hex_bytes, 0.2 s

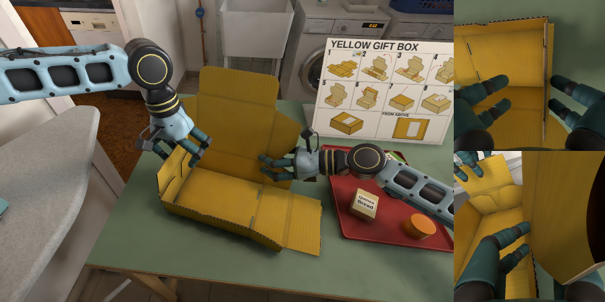R 99 422 350, -88 37 30, 40 21 89, 0, tips 19 -5 129, 19 8 130, -19 6 131, -19 -6 130. L -99 369 318, 13 99 -6, -92 14 38, 49, tips 19 33 116, 19 -33 116, -19 -33 116, -19 34 117. Base. Head 2 47. Camera 493, 0 73 68, 100 0 0

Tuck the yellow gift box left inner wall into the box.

8067D88027CA801762FFF8008008008008008008008008008008008008077998B47A48068068FF800800800800800800800800800800800800800800800800800
